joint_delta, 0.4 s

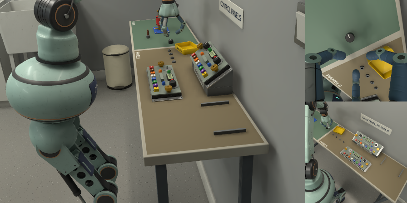R joints -40 40 88 -7 48 103, 421 360 56, 0 -1 -100, 51 -86 1, 50, tips 0 -33 134, 29 16 133, -28 16 133. Torso joints 289. Base. Camera 231 -1361 542, 4 90 -43, 99 -8 -7

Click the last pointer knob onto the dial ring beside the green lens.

R475565411505522464501t500500499i500500500m500500500 B500500500
